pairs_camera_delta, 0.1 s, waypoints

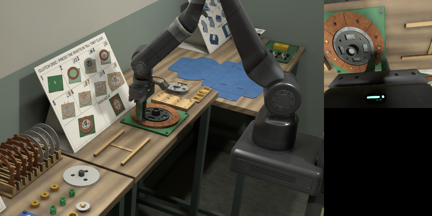R -77 27 1931, -8 89 45, -43 38 -82, 15. Base. Camera 939, 7 -89 -45

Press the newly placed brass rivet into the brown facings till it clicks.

position x=+0 y=-2 z=-1 rotation rx=+0.2 ry=+0.0 rz=-0.2 grip=-15 | base forward=+0 left=+0 turn_left=+0.0
